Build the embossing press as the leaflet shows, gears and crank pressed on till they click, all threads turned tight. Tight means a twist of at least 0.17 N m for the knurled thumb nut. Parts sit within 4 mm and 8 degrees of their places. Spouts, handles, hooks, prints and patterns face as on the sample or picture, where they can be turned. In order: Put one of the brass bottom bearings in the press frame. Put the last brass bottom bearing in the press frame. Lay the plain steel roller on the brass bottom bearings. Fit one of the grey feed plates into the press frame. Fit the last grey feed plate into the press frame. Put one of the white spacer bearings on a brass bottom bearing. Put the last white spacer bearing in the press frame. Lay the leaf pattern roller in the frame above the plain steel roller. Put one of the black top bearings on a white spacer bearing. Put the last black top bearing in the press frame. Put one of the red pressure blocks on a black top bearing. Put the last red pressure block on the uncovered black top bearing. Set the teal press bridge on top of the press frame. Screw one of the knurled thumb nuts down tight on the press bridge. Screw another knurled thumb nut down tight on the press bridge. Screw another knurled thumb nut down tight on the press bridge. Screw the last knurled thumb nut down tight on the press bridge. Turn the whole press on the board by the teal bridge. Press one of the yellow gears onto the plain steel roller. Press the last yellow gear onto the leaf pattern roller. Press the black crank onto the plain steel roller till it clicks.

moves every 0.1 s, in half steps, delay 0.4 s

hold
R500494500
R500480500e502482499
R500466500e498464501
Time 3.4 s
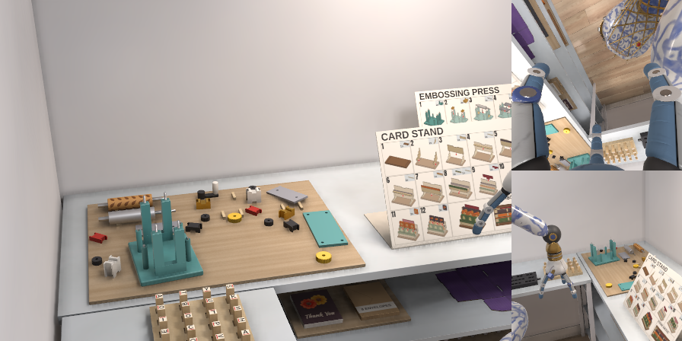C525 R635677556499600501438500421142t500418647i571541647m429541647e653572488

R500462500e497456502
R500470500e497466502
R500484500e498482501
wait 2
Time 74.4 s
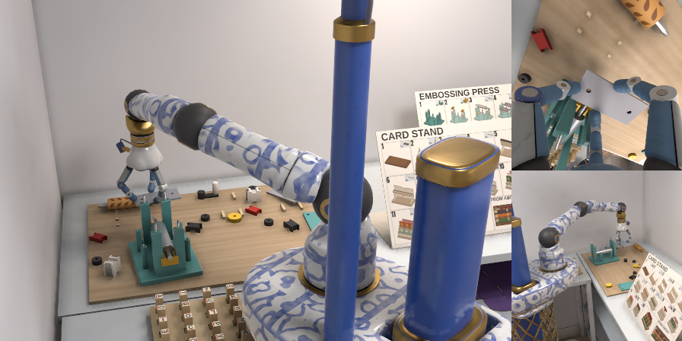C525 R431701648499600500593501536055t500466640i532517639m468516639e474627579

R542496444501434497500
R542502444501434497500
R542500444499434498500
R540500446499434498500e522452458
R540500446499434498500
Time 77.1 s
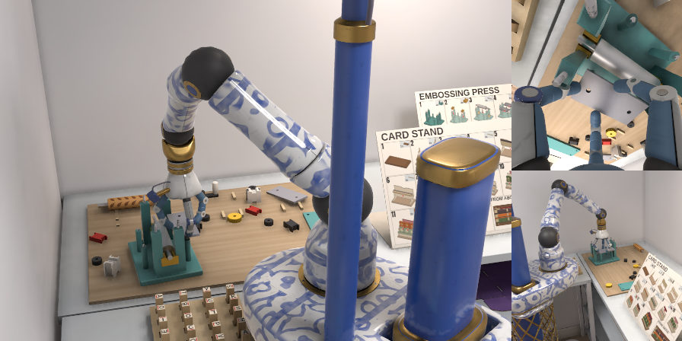C525 R459707611502600497466503594055t500466640i532517639m468516639e482593553

R500500500
hold
hold
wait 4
R500502500
hold
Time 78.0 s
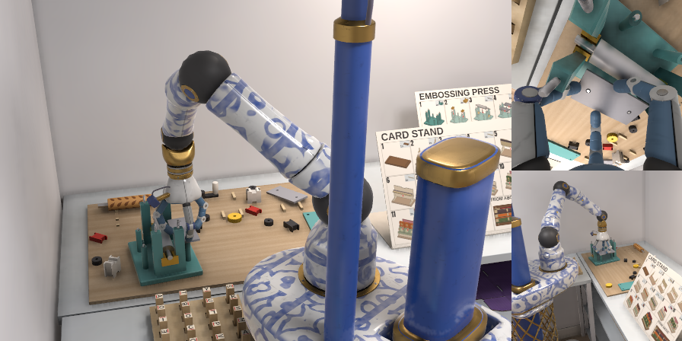C525 R459709611502600496466504594055t500466640i532516639m467516639e481595555

hold
Ri495499499m506499499
Rt500497501i498501501m502501501
Rt500494502i502503503m499503503
Rt500494503i503504504m497504504
Rt500496502i504504503m497504503
Rt500498501i503503502m497503502
Rm499502501
hold
Ri502502501m501500500
R500500500
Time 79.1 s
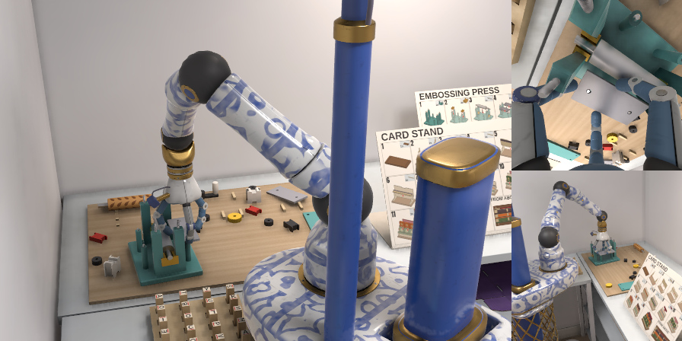C525 R459710611502600496466504594065t500460643i535520643m465520643e481595555

hold
hold
R500494500
R500482500
R500464500i500501500
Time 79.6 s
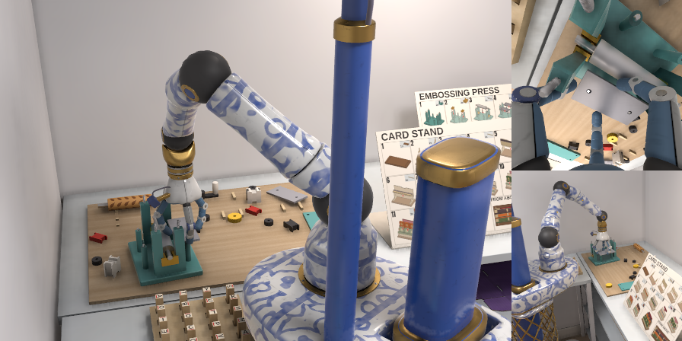C525 R459709611501600496466504594066t500459643i535520643m464521644e481595555

R500446500i499499499
R500434500
R501428502
R500438500e519476482
R500454500e511486485
R498472501
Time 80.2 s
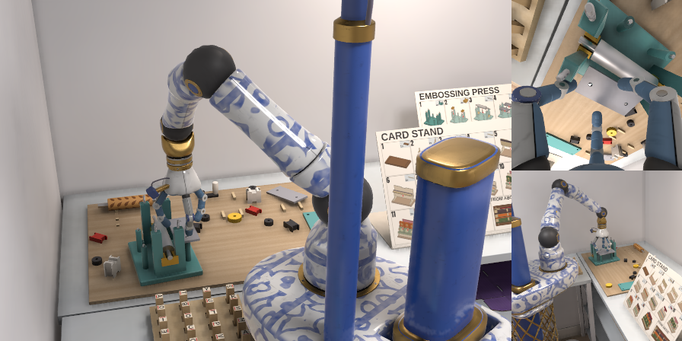C525 R459702611501600496466504594067t500459643i536522644m464521644e484591553

R500486500
hold
hold
hold
hold
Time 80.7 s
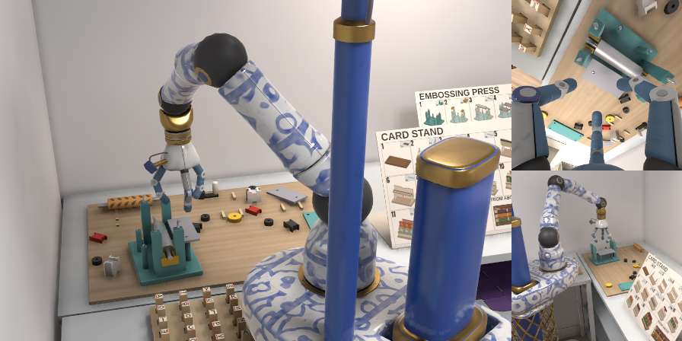C525 R459688611501600496466504594066t500459643i536521643m464521644e489586549

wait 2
B499497501
B496488502
B492479503
B490476504
B492481504
B497491500
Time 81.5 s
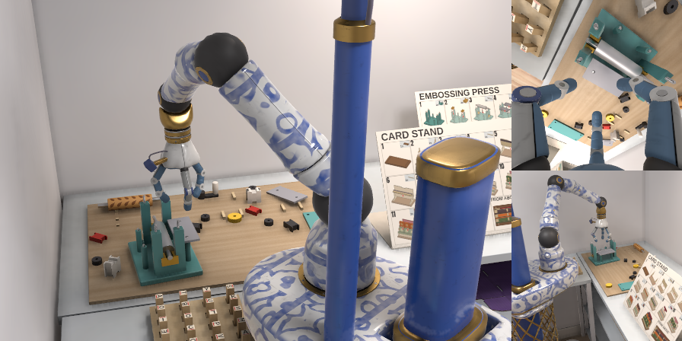C525 R459687611502600496466504594066t500459643i536521643m464521644e489585549

B501496489
B502493472
B502486455
B502482443
B502480438
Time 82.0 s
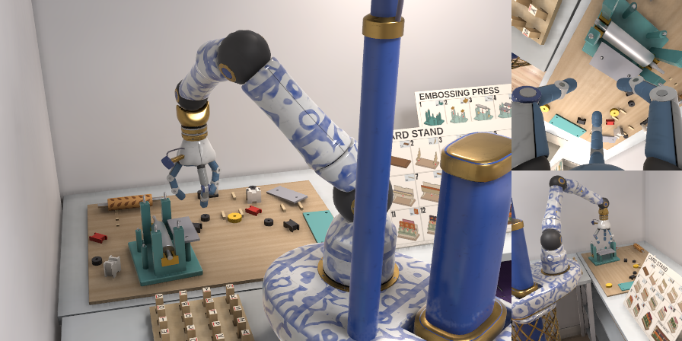C525 R468687615501600496465504593066t500459643i536521643m464521644e498585553

B502481439
B502483447
B502487459
B501493476
hold
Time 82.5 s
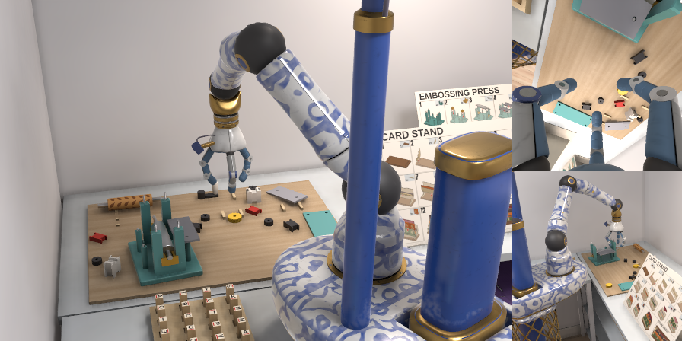C525 R488687636501600496481504598066t500459643i536521643m464521644e508585570

hold
hold
hold
hold
hold
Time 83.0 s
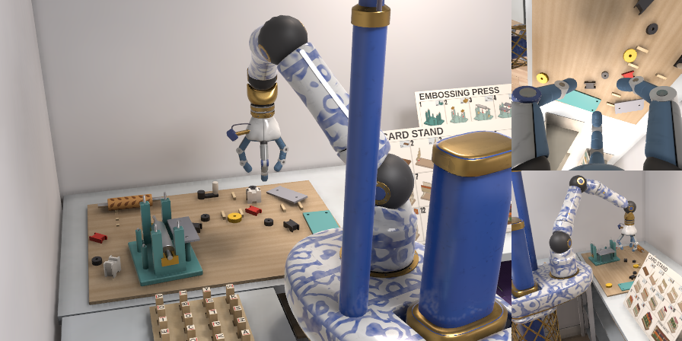C525 R506687649500600496494504600066t500459643i536521643m464521644e517585581

R505498511500496500500t500498503i502501503m498500502
R511500524498490501500
R521514541499482503500
R529528560498474504500
R536538573498468504500
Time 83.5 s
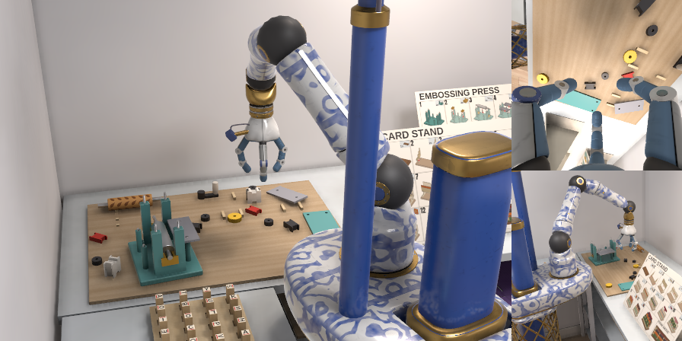C525 R506687649500600496493504600066t500459643i536521643m464521644e517585581

R540542582498466504500
R541544584498464504500
R541544584498464504500
R542544585498464504500
R541542584498464504500e532574578
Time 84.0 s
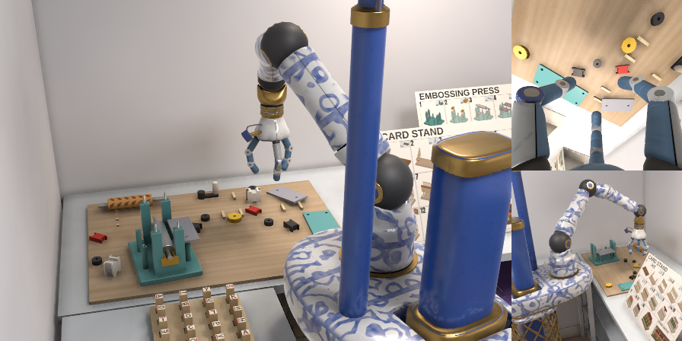C525 R513694664499600494471506596071t500457646i538522646m462521646e518591594

R538540576498468504500
R531538566498472504500
R520534542499482503500
R508530519500492500500
R501516504
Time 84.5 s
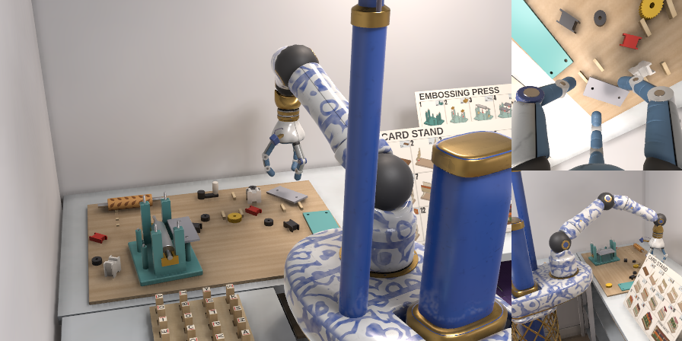C525 R524705687499599490440508580070t500457646i538522646m462521646e526609617

R501508502
R500502500503500501500
hold
hold
hold
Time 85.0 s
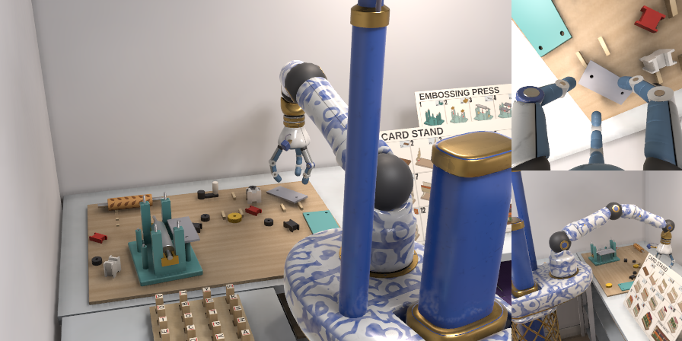C525 R528713695500599488432509572070t500457646i538522646m462521646e532622626

hold
R501514497504500499500
R500530493510500500500
R499546491513500501500
R499554491514500500500
R498548494510498500500
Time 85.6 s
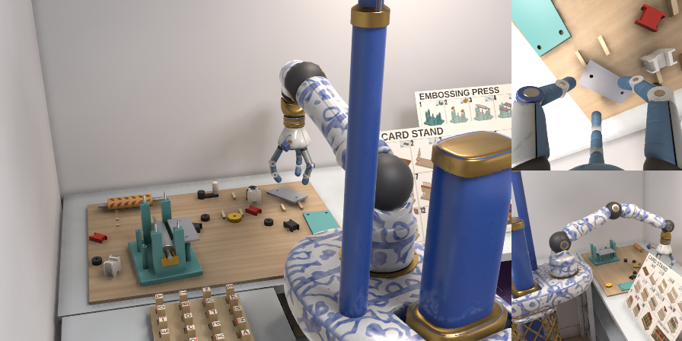C525 R528714695499599489432507573070t500457646i538522646m462521646e531621626

R499534496506500501500
R502520499
R500508500
hold
Rm500501500
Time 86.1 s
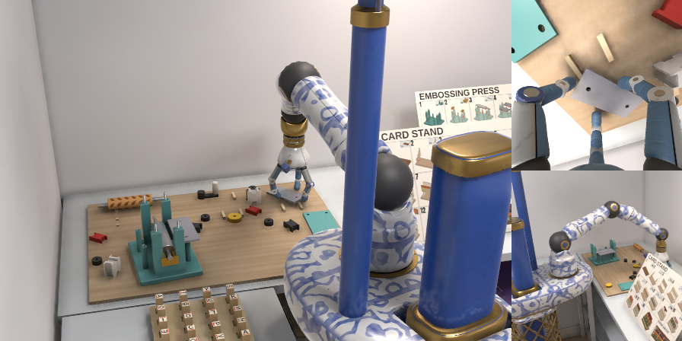C525 R528726693499600499431500573070t500457646i538522646m462521646e528621624

hold
Ri499500499
Rt500500499
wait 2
Ri500500501m500502501
R499498498495500496500
R497492499489500491500
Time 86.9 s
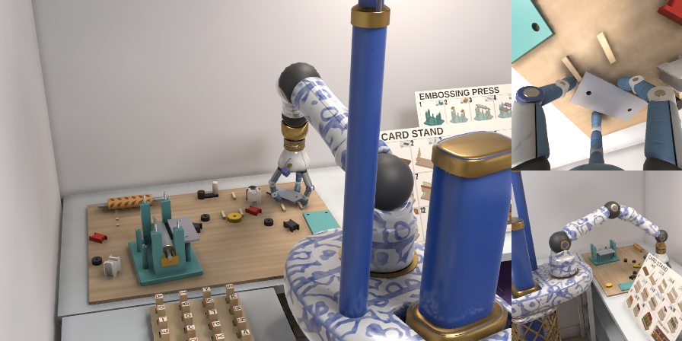C525 R528727693499600500432499573070t500457646i537521645m463521645e528621624

R497492499488502489500
R500494500m501500500
R500496500499500498500m500499500
R500498500
hold
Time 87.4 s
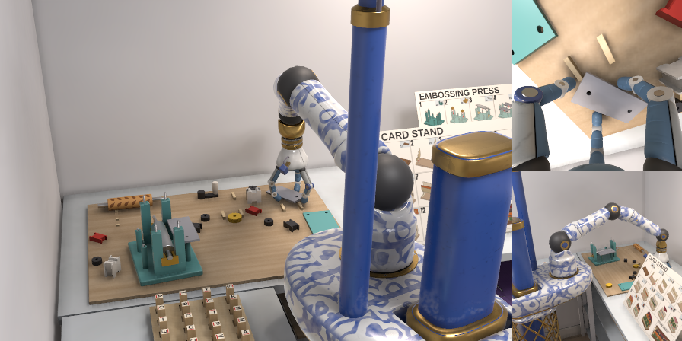C525 R527726693503600496432505573070t500457645i537521646m462523646e527623625

hold
R501498504502498499500
R502498506503498498500
hold
hold
R500500500t500503497i498499497m503498497
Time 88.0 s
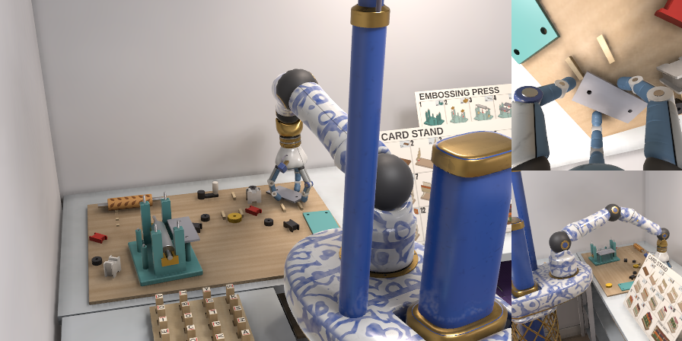C525 R527726693505600494432508573070t500457645i537521646m462522646e527625625

R500502500t500505494i496498494m504497494
R500504500t500505494m504498494
R500504500t500505494i496498494m504498494
Ri501500500m504498494
Rt500502497i501500501m500500501
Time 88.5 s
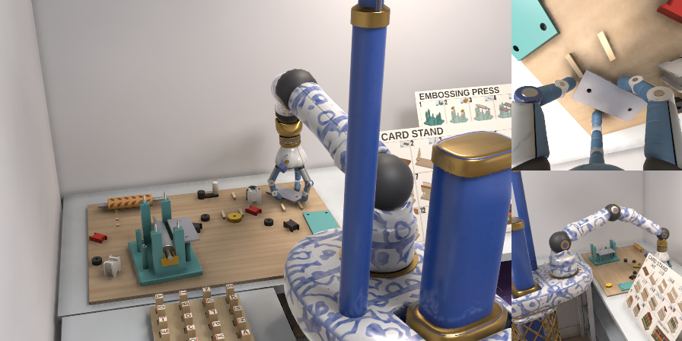C525 R528726694506600495432507573069t500458644i536521645m463521645e526625625

Ri501501502
Rt500501498
Rt500502498
Rt500503497
Rt500502498
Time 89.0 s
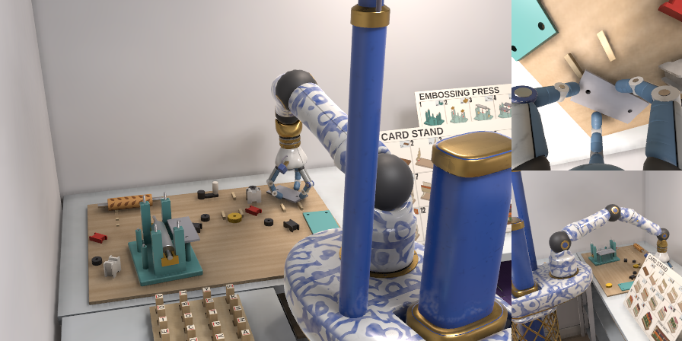C525 R528727694506600496432507573058t500465636i534519640m468518637e526626625

hold
R500498500
R500496500
R500492500
R500488500t500500503i497499500m502499500
R500484500t500500504i494496498m505497498e494492492
R500480500t500499501i496497494m504498494
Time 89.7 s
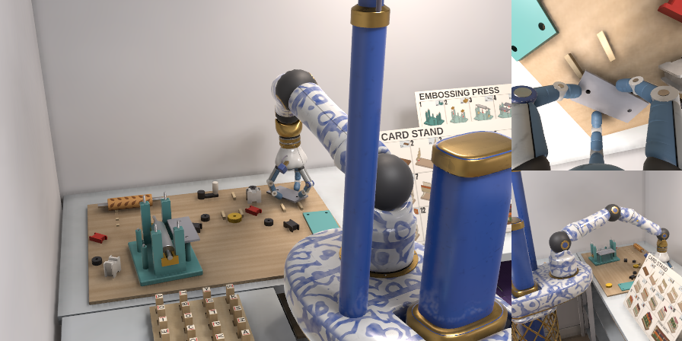C525 R528726694506600496432507573057t500468632i534520641m467519640e526625625

R500472500t500501498
R502460499i499499494m502499494
R502440499i497499496m503499497
R500422500i496498497m503498498
R500406500t500501499i496498499m503498499
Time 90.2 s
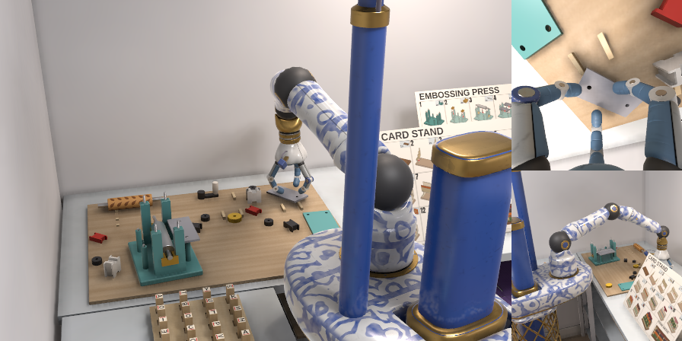C525 R527722694506600496432507573050t500468635i529517637m471516637e526624624

R497398495t500502500i496498500m504497500
R484400484t500503500i496498500m504498500e496452469
R470408470500504500500i496498500m504498500e487452460
R450432452501508502500t500503500i496498500m504498500e478452450
R437458437501508502500t500505500i496498500m504498500
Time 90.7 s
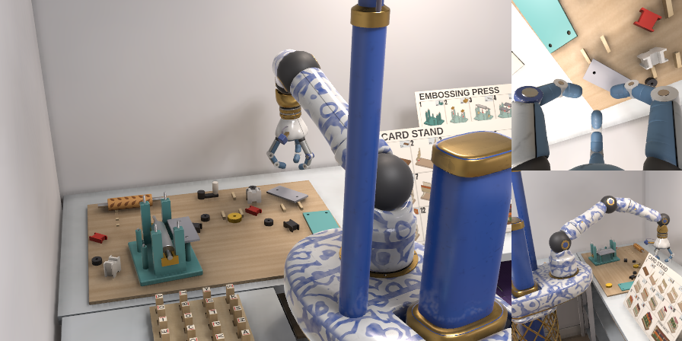C525 R527702694506600496432507573043t500469632i525514632m475514632e527614620

R427480429498508501500t500505500i496498500m504498500
R426492427498510501500t500504500i496497500m504497500
R424498426500512500500t500504500i496497500m504497500
R423500424501510502500t500504500i496497500m504497500
R424500426501510502500t500504500i496498500m504498500e471482444
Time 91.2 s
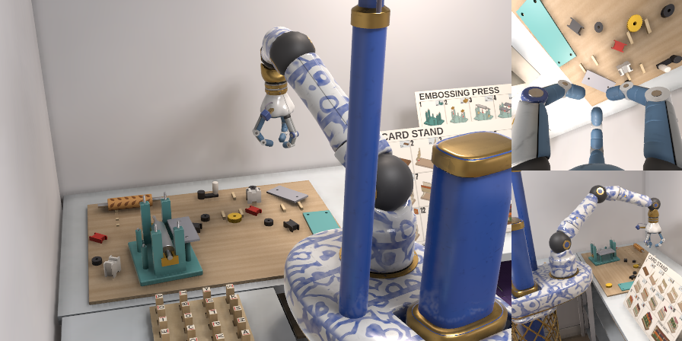C525 R515683681504600497435505576031t500475633i520512632m481511633e523599607

R424500426498510501500t500504500i496498500m504498500e471488444
R424500426498510501500t500504500i496498500m504498500
R424500426501510502500t500505500i496498500m504498500
R424500426501510502500t500505500i496498500m504498500
R423500424499510503500t500505500i496498500m504498500
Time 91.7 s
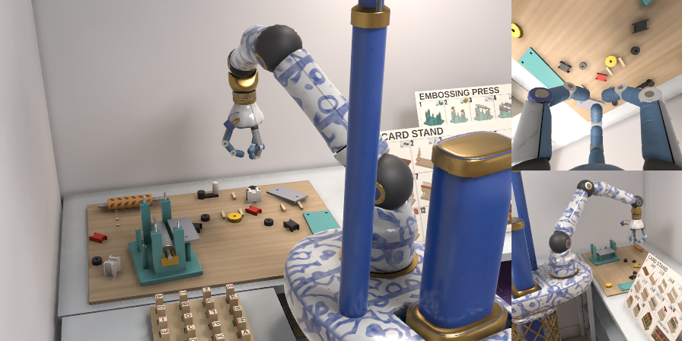C525 R494683661503600497443504582018t500481633i514508632m486508633e515592591

R424498426499510503500t500505500i496497500m504497500
R424498426501510502500t500505500i496497500m505497500e478504450
R424500426501510502500t500505500i496497500e476510451
R424500426501510502500t500505500
R427500426501510502500t500502499i497499498m503498498
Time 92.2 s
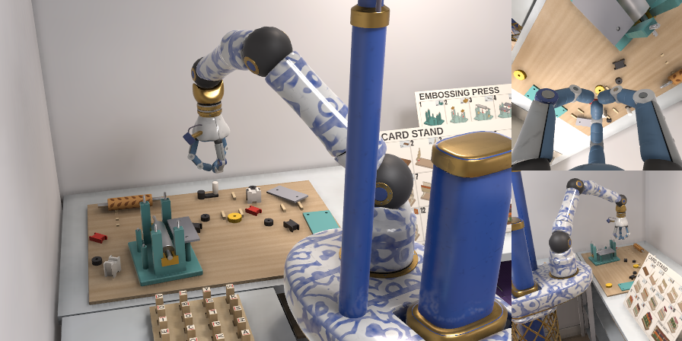C525 R473683640501600497452503588005t500488633i508505633m492505633e510590577

R424500426501510502500t500503497i495497496m506497496
R423500424501510502500t500504497i494497496
R426504427501510502500
R437526437499508503500t500504498
R450552452499506503500e469538476
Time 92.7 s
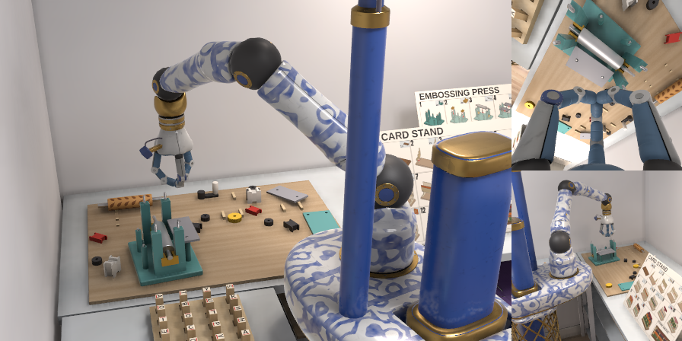C525 R452683619500600499461501592000t500492634i507503634m493503634e504592564

R472570473
R492578491
R501564502
R501542502
R501522502
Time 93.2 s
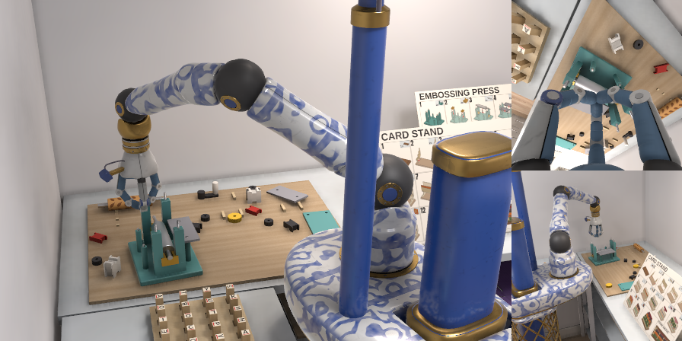C525 R435691602499600499468500595000t500492633i507503634m494503634e497599556

hold
R500502500
hold
hold
hold
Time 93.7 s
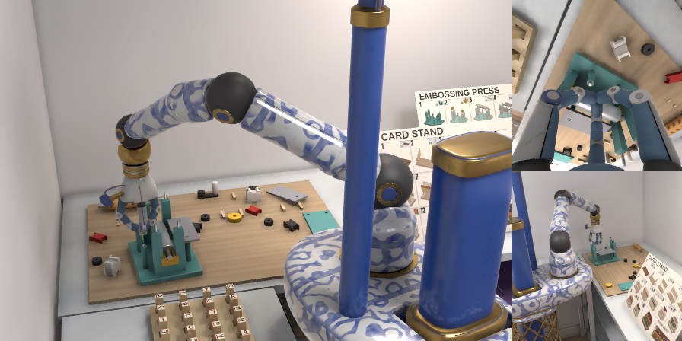C525 R435704602499600499468500595000t500492633i507503634m494503634e493606556

hold
R502482499t500500499i498500499m503499499
R502462499t500487507i510507506m490506506
R501440502t500471511i525516510m475515510
R503424505500504500500t500468510i529517510m470517510
R515416519502516499500
R531424537502528499500m488507502
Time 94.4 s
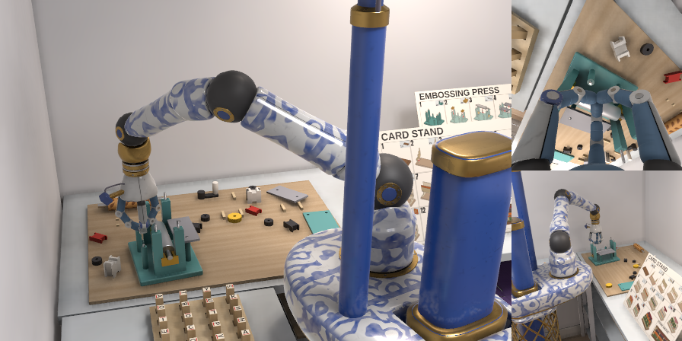C525 R435701602499600499468500595000t500491634i507503634m494504635e493605556

R548454559502544499500e514482510
R561484574501556497500t500499500e506494515
R565496579502562499500t500499500e503498522
R567500583502562499500
R568500582503562498500
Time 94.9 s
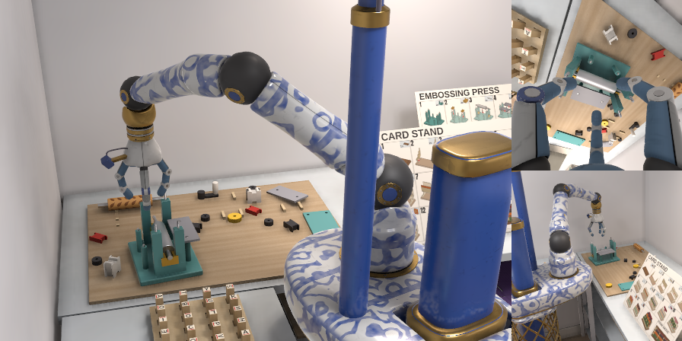C525 R440682608498600500483499599068t500458645i536521645m464521645e499596557

R567500583503562498500
R566500581503562498500
R567500580503562498500
R568500582502562499500e495520542
R567500583502562499500
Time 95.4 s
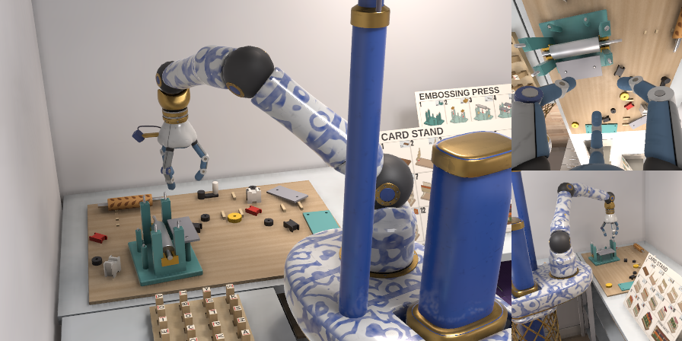C525 R458681630500600502541498591070t500457645i537521645m463521645e501595563

R566500581503562498500
R566500581503562498500
R567500583501562497500
R567500583501562497500
R567500583502562499500
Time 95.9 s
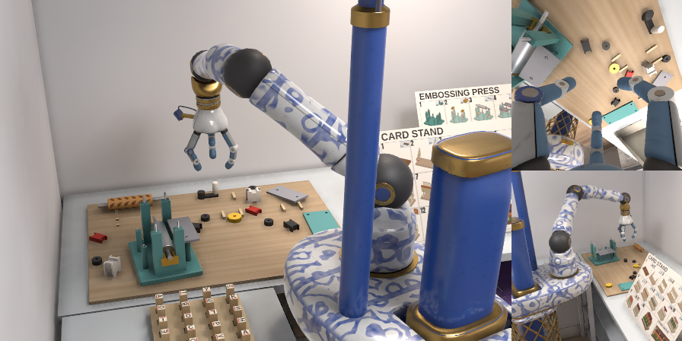C525 R476681653503600502585497552070t500457645i537521645m463521645e500600575

R568500582502562499500
R568500582501562497500e532546582
R566500581501562497500
R566502581502562499500
R566506581500560500500
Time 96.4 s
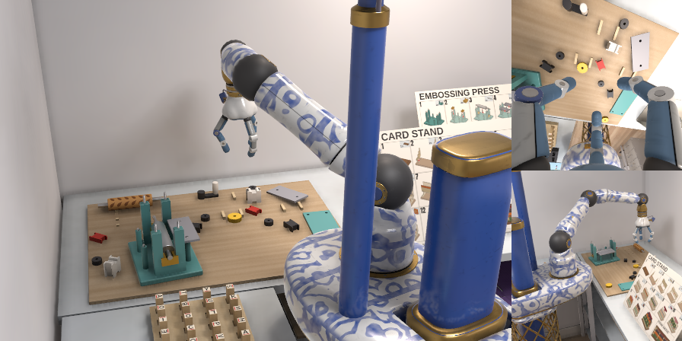C525 R495681676505600500600495495070t500457645i537521645m463521645e504608594

R559532571500554500500
R546562556502542499500
R526584533502526499500
R510596515
R502596503501502502500
